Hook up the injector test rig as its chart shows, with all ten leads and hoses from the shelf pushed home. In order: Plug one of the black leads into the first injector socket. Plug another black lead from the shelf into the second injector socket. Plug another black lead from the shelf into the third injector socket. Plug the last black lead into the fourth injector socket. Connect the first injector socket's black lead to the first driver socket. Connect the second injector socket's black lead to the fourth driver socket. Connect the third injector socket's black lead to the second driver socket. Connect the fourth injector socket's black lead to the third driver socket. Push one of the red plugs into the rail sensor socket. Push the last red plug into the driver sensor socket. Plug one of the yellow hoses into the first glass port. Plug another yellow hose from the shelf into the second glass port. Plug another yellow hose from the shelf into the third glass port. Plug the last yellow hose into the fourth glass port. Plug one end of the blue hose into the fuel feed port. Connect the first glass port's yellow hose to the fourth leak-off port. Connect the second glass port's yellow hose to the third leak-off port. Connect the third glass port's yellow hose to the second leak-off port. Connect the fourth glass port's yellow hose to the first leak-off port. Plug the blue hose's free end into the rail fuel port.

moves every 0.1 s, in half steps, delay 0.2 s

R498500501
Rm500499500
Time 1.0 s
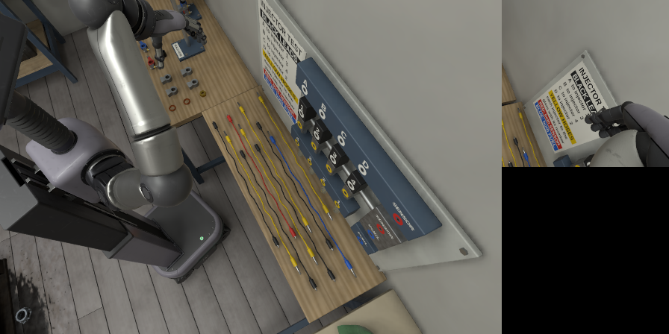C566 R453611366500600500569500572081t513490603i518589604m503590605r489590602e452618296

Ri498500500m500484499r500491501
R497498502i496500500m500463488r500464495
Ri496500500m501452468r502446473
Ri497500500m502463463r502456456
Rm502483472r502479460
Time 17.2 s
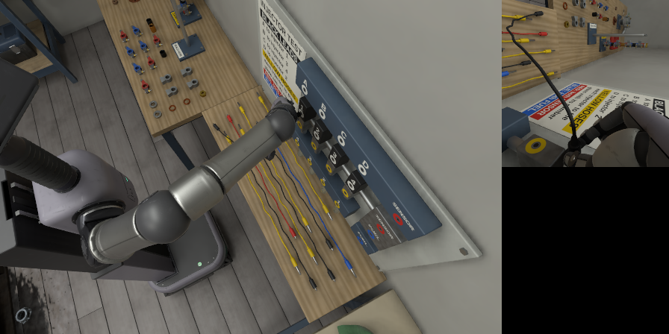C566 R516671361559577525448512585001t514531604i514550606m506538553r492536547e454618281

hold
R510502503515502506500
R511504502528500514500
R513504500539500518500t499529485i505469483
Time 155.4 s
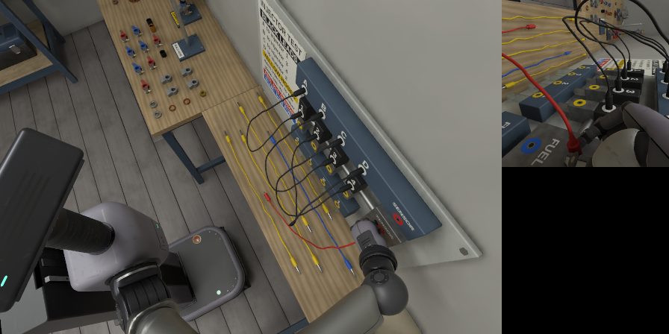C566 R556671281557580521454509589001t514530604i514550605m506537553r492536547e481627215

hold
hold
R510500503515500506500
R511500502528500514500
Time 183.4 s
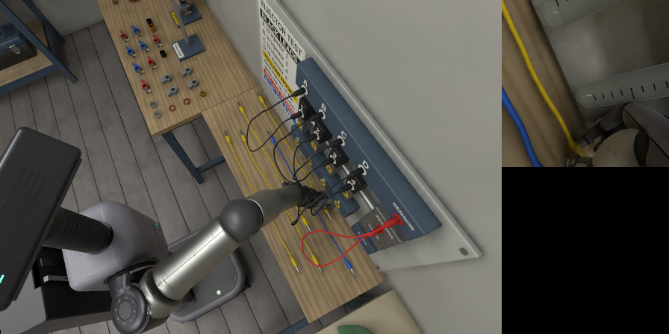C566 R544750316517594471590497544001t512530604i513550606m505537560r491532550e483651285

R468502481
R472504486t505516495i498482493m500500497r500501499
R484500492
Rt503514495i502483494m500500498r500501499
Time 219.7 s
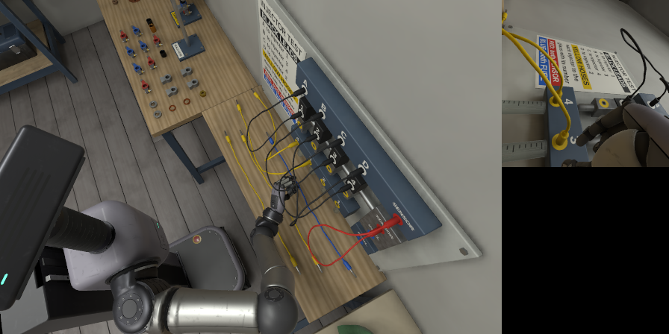C566 R517718326578536551481435574010t513523605i513555605m506536562r492534555e499658241

R506528422483538518500e495502456
R507524427483538518500
R509520433485536519500
R510518437485536519500
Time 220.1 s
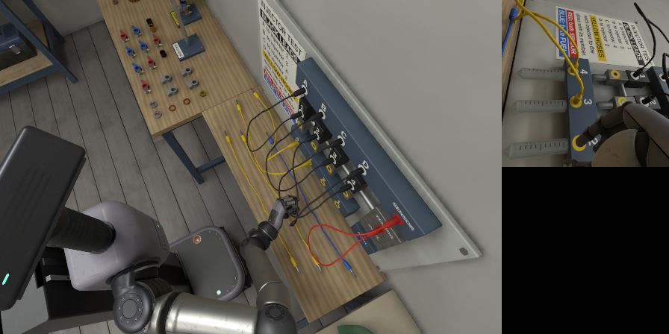C566 R518724311582549529506442581009t513524605i513554605m506536562r492534555e498659233

R512514443485536519500
R512510446485538519500
R512506450483536521500
R515506454483536521500
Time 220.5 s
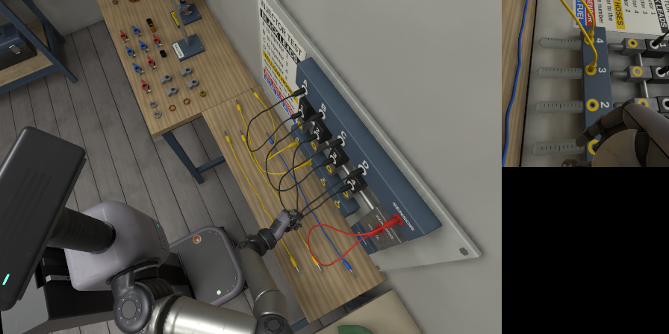C566 R520728299580560506530452582009t513524605i513554605m506536562r492534555e497658228

R515504456483536521500e495492486
R514504459483536521500e497490492
R517502462485536519500e498490497
R518500464485536519500
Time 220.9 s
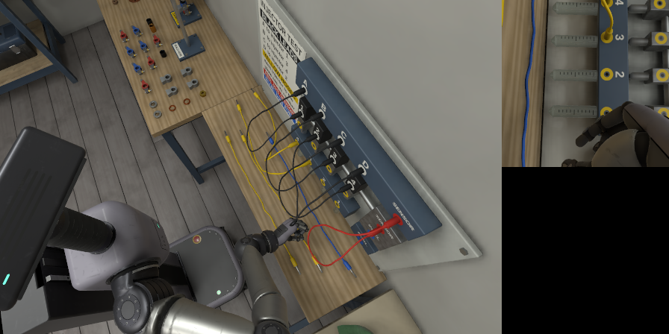C566 R523730290570569483553465578009t513524605i513554605m506536562r492534555e497655226

R517500467485538519500
R517500469483538521500
R517498472485538519500
R516498475485536519500
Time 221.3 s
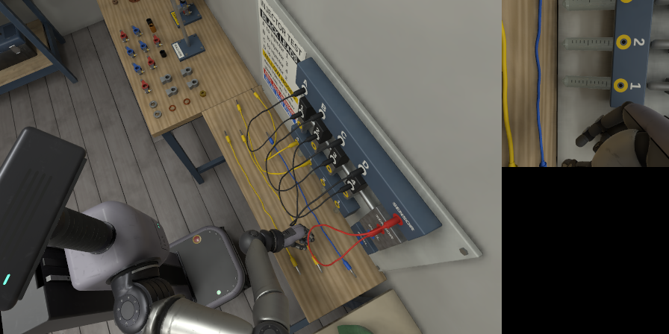C566 R526730282556574462572479566009t513524605i513554605m506536562r492534555e496653226

R516498475485534519500
R513502475486530518500
R513510475490522513500
R510514477493514508500
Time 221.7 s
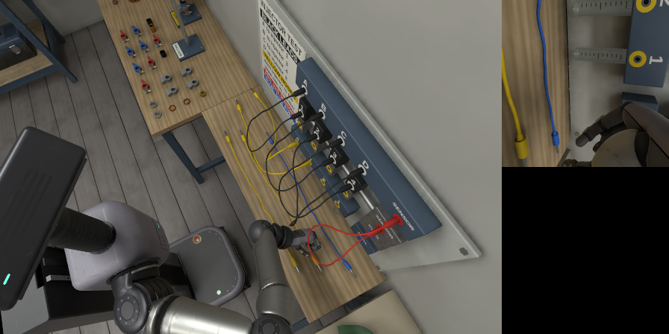C566 R528730277537575445586494550009t513524605i513554605m506536562r492534555e497652229

R506510485497508502500
hold
hold
hold
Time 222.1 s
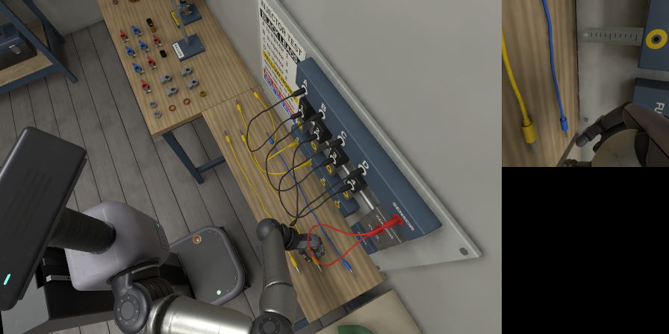C566 R530732273528575440590500543009t513524605i513554605m506536562r492534555e497652229

R499512506
R502526509500498500500e506522511
R505552514499496498500
R508572514
R508578507
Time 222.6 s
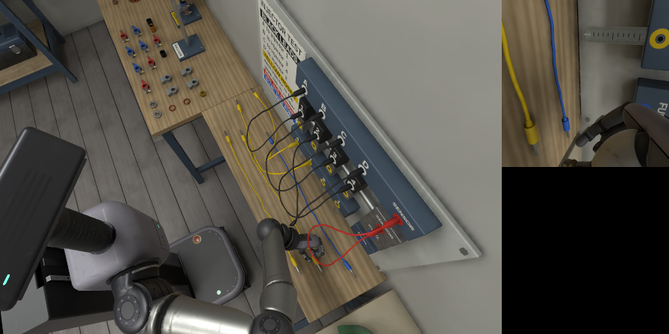C566 R530734274528575440590500543009t513524605i513554605m506536562r492534555e497653231

R509572498500498500500
R507554492
R504534492
R499516496
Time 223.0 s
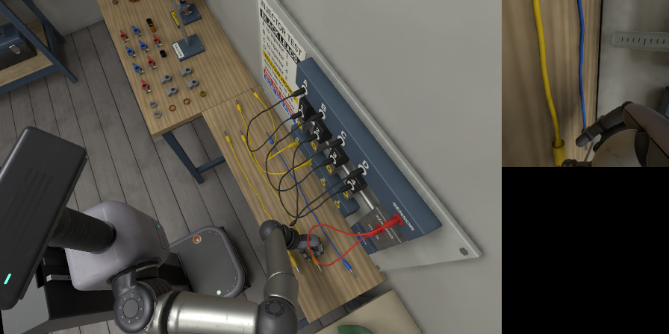C566 R532747275530574440590500544009t513524605i513554605m506536562r492534555e499661236

R498508497
Ri500501501
Rt502500500
hold
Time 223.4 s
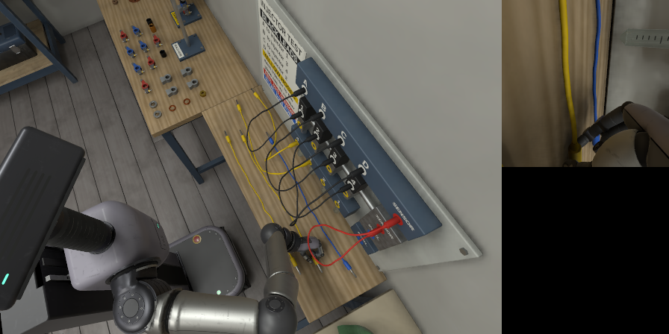C566 R532750274530574440590499545009t511524604i513554605m506536562r492534555e499663237

Rt502504500i501497500
Rt501505500i500495500
Ri501495500
Rt501506500i501494500
R499508496t501505500i501493500
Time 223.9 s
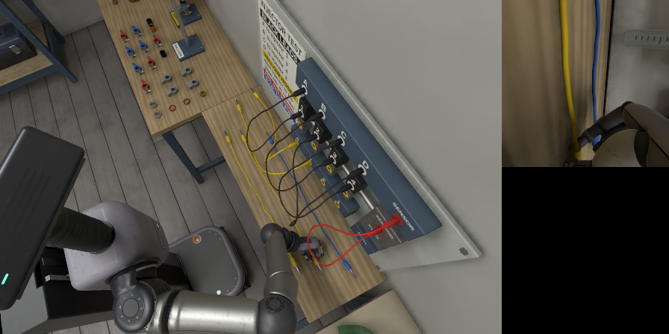C566 R532750274531574440589499545006t512526605i513553606m506536562r492534555e499663237

Rt501502499i501495498
Rt502508497i502489496m500500499r500500499
Rt502514494i503484493m500500497r500500497
R496506495t502516494i503482493
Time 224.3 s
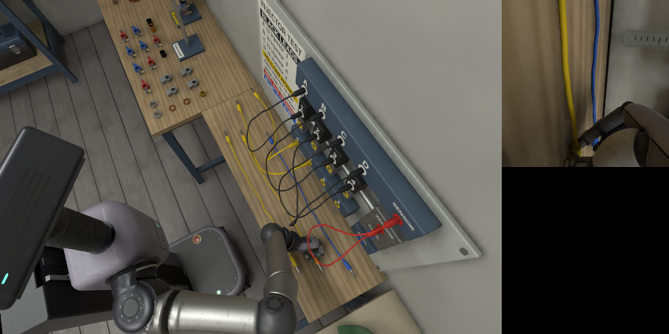C566 R532750274531574440589499545003t512528605i513551606m506536562r492534555e499663237

R496496495m500500497
R495482496500500503500t501514495m500500497r500500498e498490484
R491462502503492500500r500500498e495478471
R486442511510484497500t502512496i503485494m500500497r500500498
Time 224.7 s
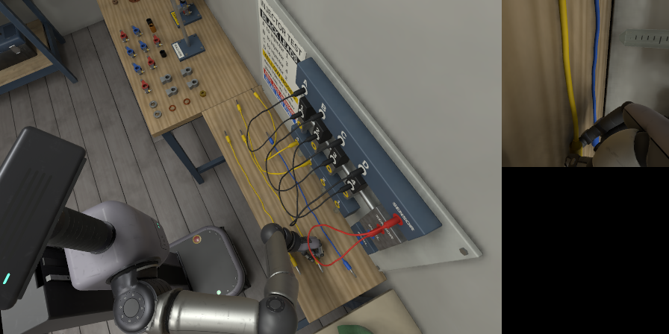C566 R532750274530574440589499545001t512530604i513551606m506537559r492534553e499663237

R479434519516474495500t501507498i502490497r500500498
R477434525521468494500t501506498i502491497m500500497r500500498
R477442530521464494500
R480454533524462495500m500501498r500501499
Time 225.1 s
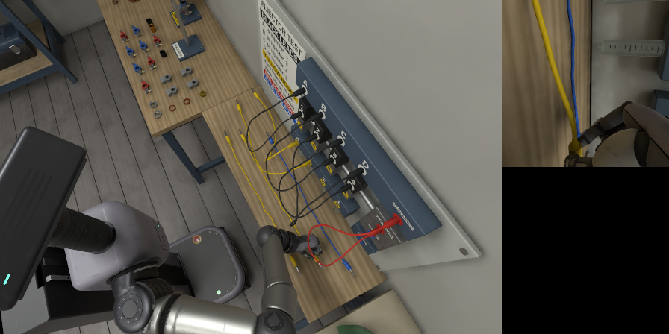C566 R530741276537577449584495554002t512529604i514550606m506537556r492534550e498658230

R485468536524460495500i500492498e482494443
R491480537525460496500e483504448
R497492540525460496500e486514458
R503500543525460496500e489516466
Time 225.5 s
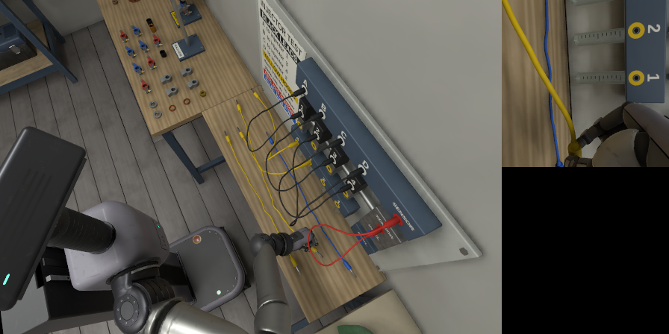C566 R528734282549582470569484570003t512528604i513550606m506538553r492535549e495654221

R507506545523460497500e491526472
R511506547523462497500e493526475
R512502549524462495500t501509498i501491497r500501499e495526481
R513498550525462493500t502511497i502489496
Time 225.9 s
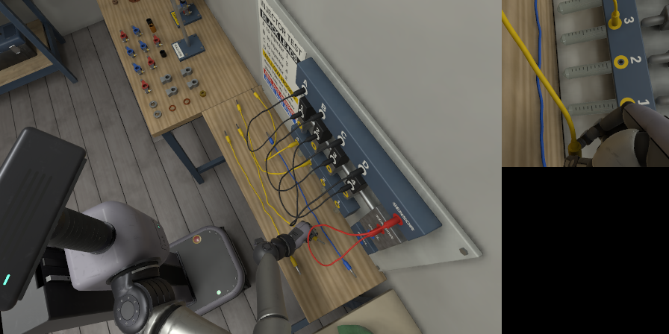C566 R529734291555583495551472581003t512528604i513550606m506538553r492535549e493656215

R513494550525460493500t501509498i501491497
R512490549525460493500t501508498i501493498
R507484545525462493500t501510497i501491497
R499480541525462493500t502511496i502490496
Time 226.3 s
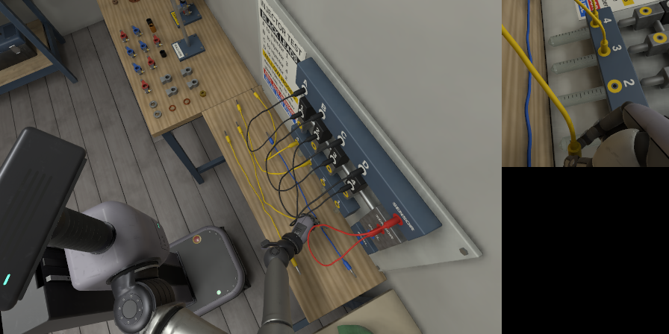C566 R531734300556580520530458585003t512528605i513550606m506538553r492536548e492661213

R489474538525462493500t501510497i501491497r500500499
R481470532525462493500t501508497i501492497
R475466527525462493500t501507498
R470462523526462491500i501492498r500500501
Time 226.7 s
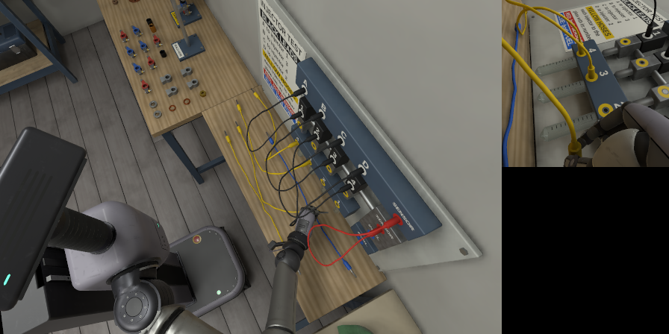C566 R531730308552573544509444582003t512528604i513550606m506538553r492536547e491669210

R463460523526462491500t501508498i501493498
R459458526525462493500
R462458526524462495500
R472460526524464495500e515490526
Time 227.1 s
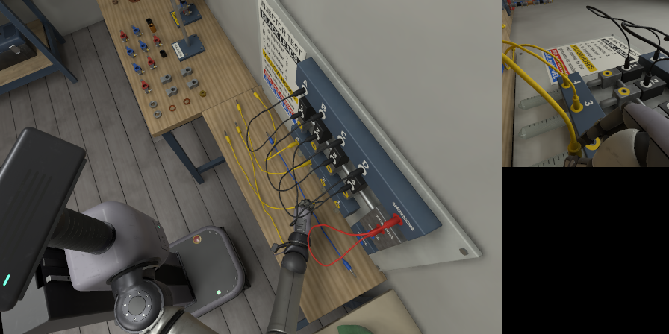C566 R526723312543563565489432573003t512528604i513550606m506538553r492536548e490672208

R488470524518472497500
R501480522512480496500
R505488516506490498500
R503494510
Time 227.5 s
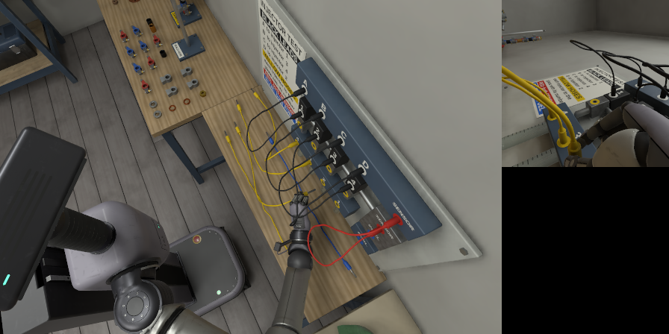C566 R522717317530552580474424560003t512528604i513550606m506538553r492536548e492670211

hold
hold
hold
R512498509498498501500
R524496515498496501500
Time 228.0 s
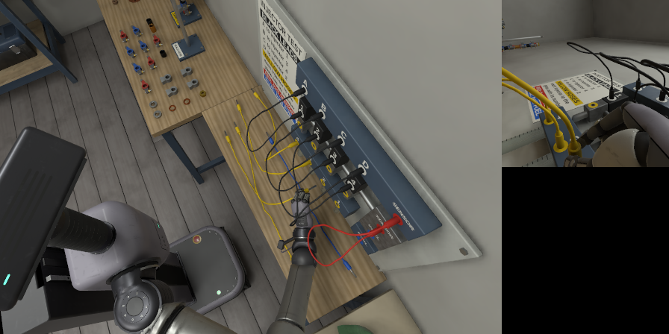C566 R523716319528551581471423558003t512528604i513550606m506538553r492536548e493670214

R530496520498496501500
R528498517
R518498511
R509498506
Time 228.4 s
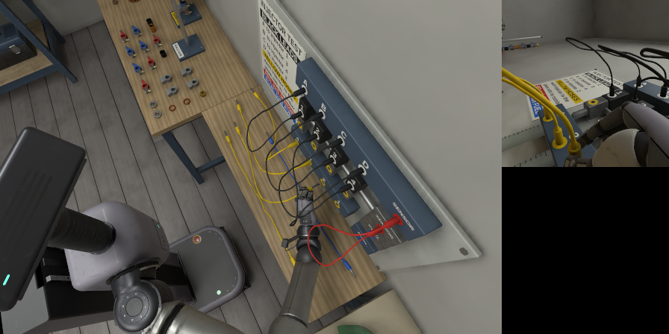C566 R526716321526551582471424558003t512528604i513550606m506538553r492536548e495669218

hold
hold
hold
R502502503511500504500
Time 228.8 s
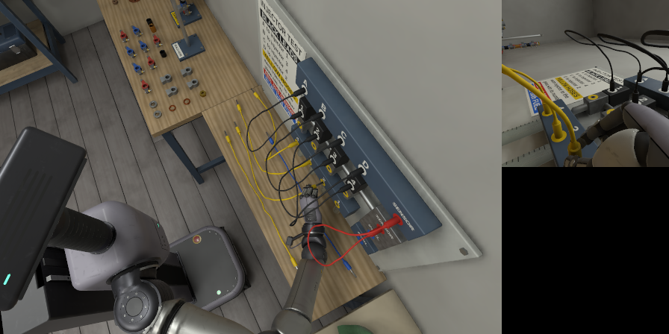C566 R529716322526552582471424558003t512528604i513550606m506538553r492536548e496669220

R508504504521500511500t502512496i502489496m500500501
R509504506529500515500t502514495i503487495
R508504504529500515500m499500500r500500499
R505502504531500514500i502487495m500500499
R505502504531500514500
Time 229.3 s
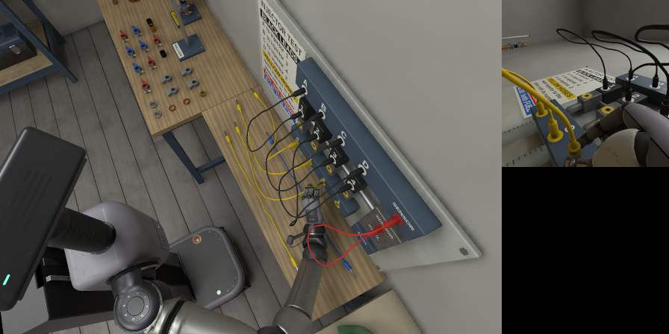C566 R530716322524545586475417550003t512528604i514550606m506538554r492536548e496672222

R506502505532500516500
R506504505528500514500t501517494i502484493e496542521
R508502507507500502500t501519493i502481492
R509498508483502491500t501522491i503478490
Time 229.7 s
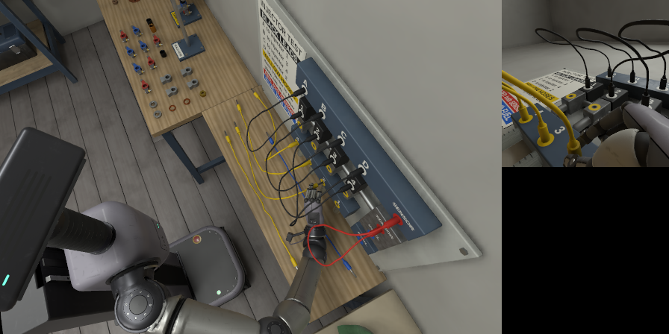C566 R531716323520530593483407533002t514529604i514550605m506538553r492536547e496679226

R507494510467500483500t502525489i501476488
R506494511460500480500t501527487i499474486
R510494510457502477500t501528486i503472485
R512496509456502478500
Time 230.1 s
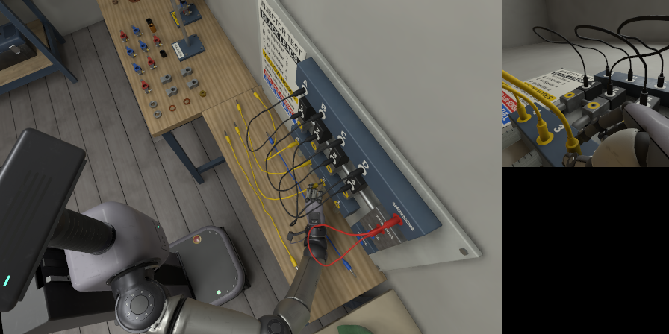C566 R531716323520532592481409536002t515529604i516549605m506538553r492536547e496679226

R513498510456502478500t501527487
R513498510459502479500
R510500510471502485500
hold
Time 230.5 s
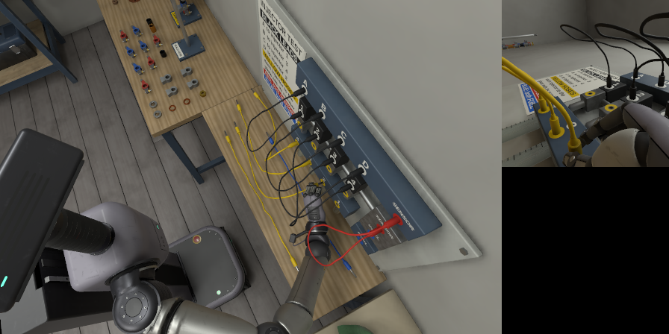C566 R532716324526551582471423557001t515530604i514549605m506538553r492536547e497669224

R506500505493500498500
Re501502502
hold
hold
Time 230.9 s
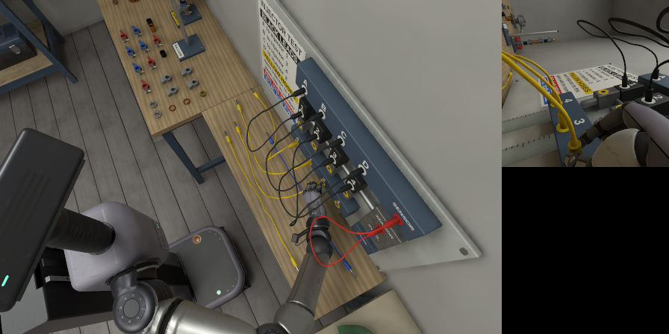C566 R532716324529559575466433566001t515529604i514549605m506538553r492536547e497665224

hold
R502502503t500521491i503479490
R498500501t500507498i501492498
Rt500499500i500501500
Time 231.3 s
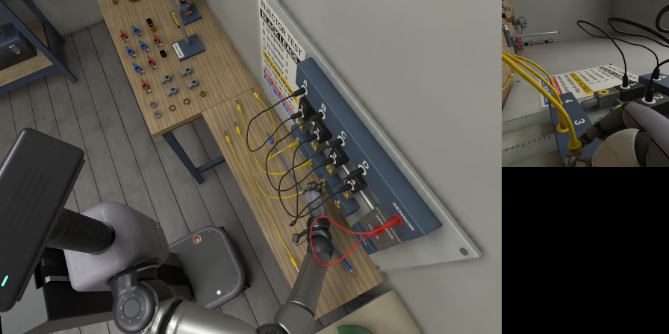C566 R532716324529559575466433566001t515529604i514549605m506538553r492536547e497665224

R498500501499502498500t500498500i499502500
R494500499502508493500t500497500i499503500
R489500498505514486500t500497500i499503500
R484500495508518481500
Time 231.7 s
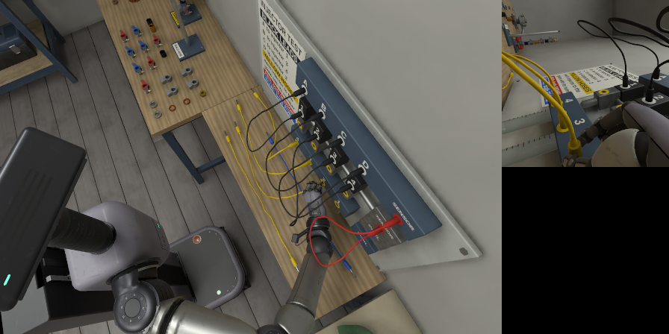C566 R532716324530559575466433566005t514527604i514551606m506538553r492536547e497665223

R482500493510520480500m500500502r500499503
R482500493510520480500t499499500m500500504r500498505
R484500495510520480500m500499503r500498505
R484500495510520480500m499499506r500499505
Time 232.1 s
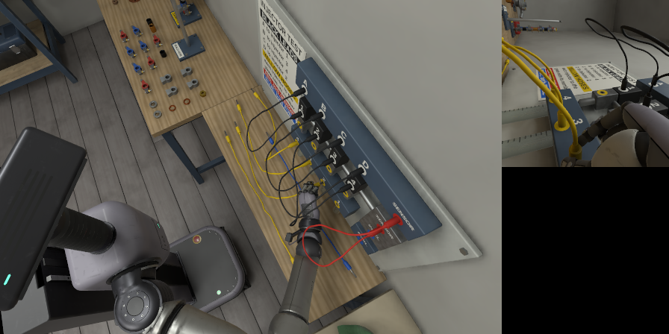C566 R530716323544552574467433566009t514525604i513554606m506538554r492535548e495670218

R485502496510520480500t499500500
R486502498511520479500m500501503r500500503
R487502500510520477500m500500502
R489502498509520478500m500500502
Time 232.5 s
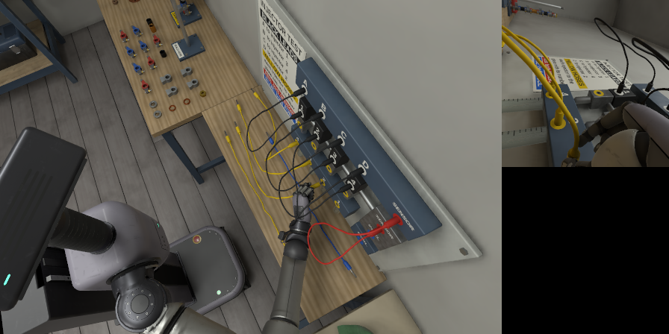C566 R528716322558542570467433566008t513524604i513554606m505536560r492534554e492677213

R489502498508520481500e492530499
R492500499506514485500e492526499
hold
hold
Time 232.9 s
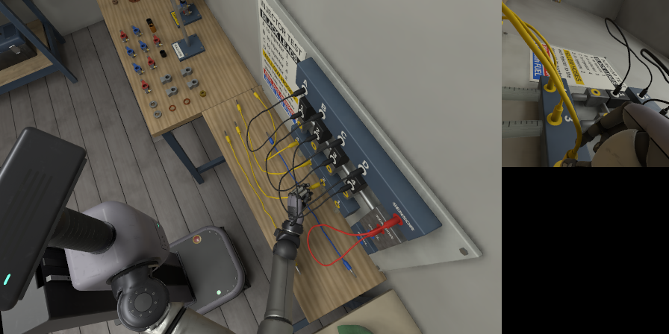C566 R527716321570530565467433567009t513524604i513554606m505536562r492534555e490682213

R498500501500500500500
hold
hold
R500500503t500502500i500496500
R499500506t499504500i500494500
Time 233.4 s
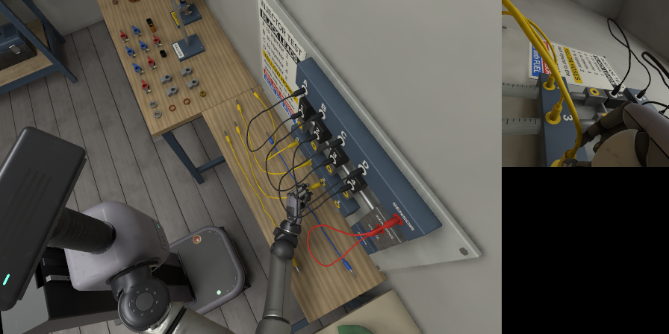C566 R527716321572528564467433567009t513524604i513554606m505536562r492534555e490684213

Ri500494500
R499498506t500504500
R509498506
R519498508t501507498i502491497r500500499
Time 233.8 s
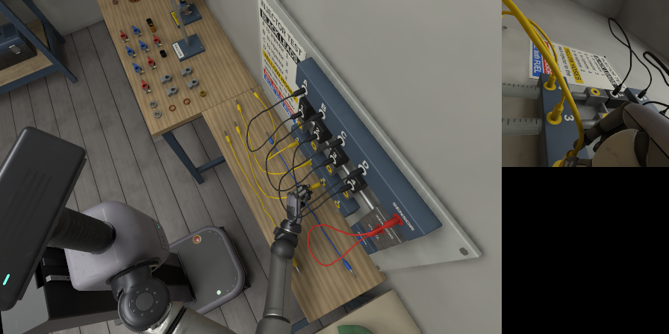C566 R527716322572528564467433567003t512527604i513549606m505537562r492534555e490685213

R526500511t500502500i500500499r499500500
R530502513r499500500
R536502515t499504499i500495499
R541502517t499506498i501492498m500500499r500500499
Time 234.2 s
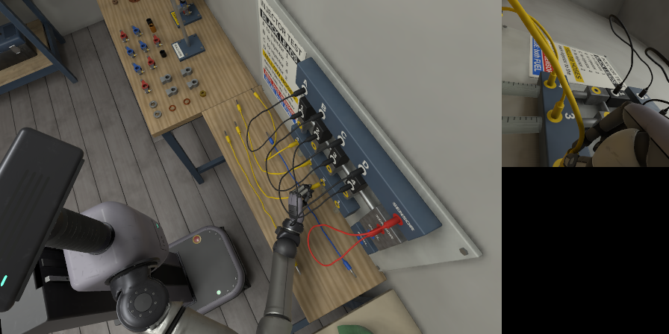C566 R529716322571528564466433566000t514529604i514547605m505537562r491534555e491684214

R543502520m500500498r501500498
R528504517t500509497i502489496
R502502503t502510497i502488496m500500498r500500498
R488498497t502511497i502487496m500500498
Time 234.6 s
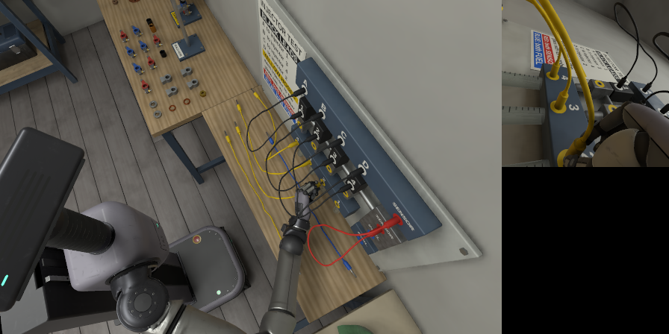C566 R534716325572528564466433566002t513528604i513550606m505537561r491534554e492684217

R485500496t502512496i502486495m500500497r500501498
Rt503514496i503485495
Rt503515495i503484494m500500498r500501498
Rt504516494i503483493m500500498r500501498
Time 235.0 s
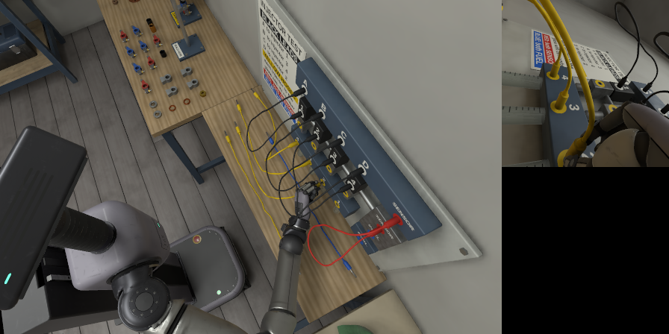C566 R533716325572528564467433567002t512528604i513550606m505537558r491534552e492684217

Rt504516494i502481492m500500498
R492500499t504515495i502483494r500500498
R494500499t502507498i500493498r500500499
R496500501t500499500i496501500m500500501r500500501
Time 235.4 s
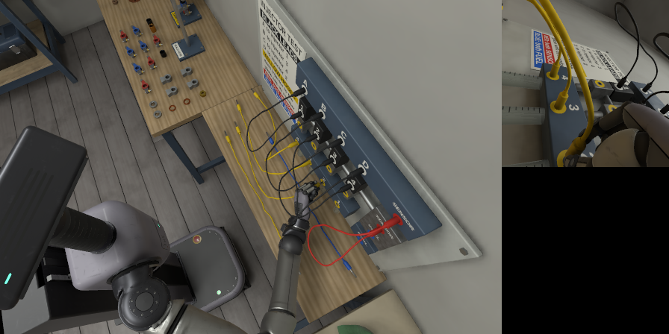C566 R533716324572528564467433567001t513529604i518549606m505537556r492535550e492684217

R498498501t500498500i499502500
Rt501497500i499503499
R495496496t501496500i499504499
R484492489t501496500i499505499m500500502r500499502
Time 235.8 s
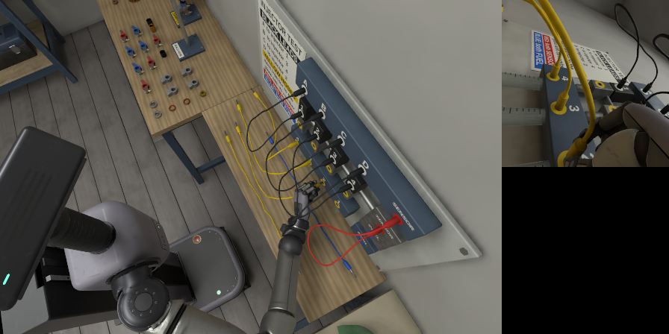C566 R533716324572528564467433567005t512527605i514552607m505537556r492535550e492684217

R477490483t500498500i499503500m500499503r500499503
R473488478i499501500m500499503r500499504
R477490483t500501500i499499500m500499503
Rm500500502
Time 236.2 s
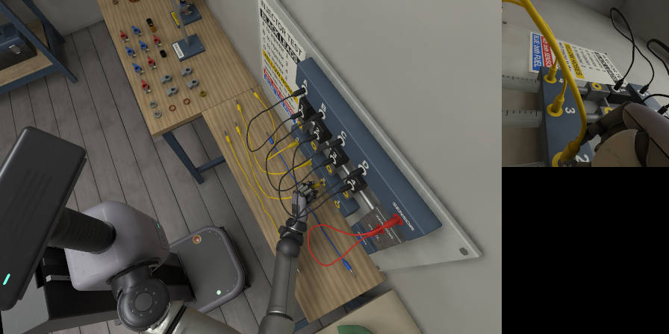C566 R530715322572528564467433567010t512523604i513556606m505536559r492534553e491683215

Rm500500502r500500501
Rm500501501
Rm500501501
Rm500501501
R492500499
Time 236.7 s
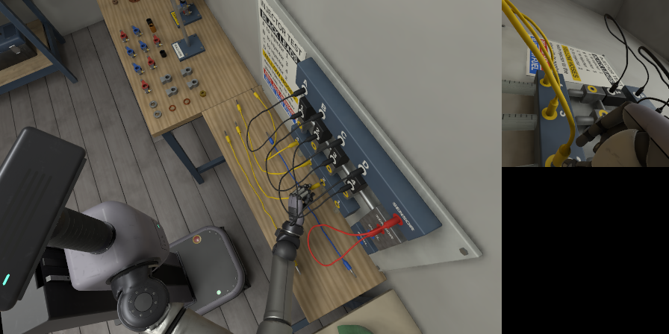C566 R528714320572528564467433567009t513524605i513555606m505536562r492534555e490683212

R480504497
R484508502
R496510511
R504508515
hold
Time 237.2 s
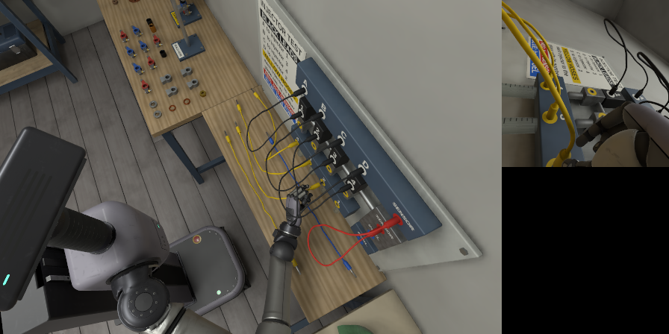C566 R526715320572528564467433567009t513524605i513555606m505537562r492534555e490683212

R501502504
hold
hold
Rt500502500i500497500
Rt500505500i501494500
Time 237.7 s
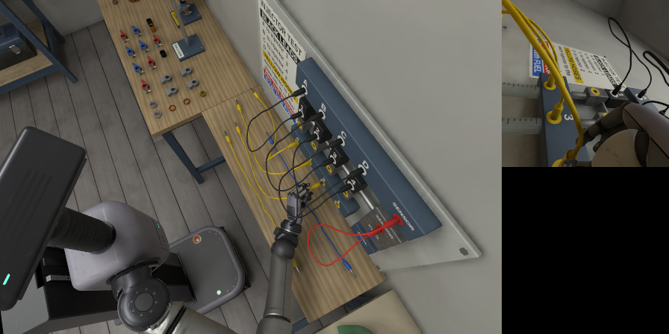C566 R527716322572528564467433567009t513524605i513555606m505537562r492534555e490684213

Ri501494500
Rt500505500i501495500
Rt501506498i501493498
Rt500501500i500499500
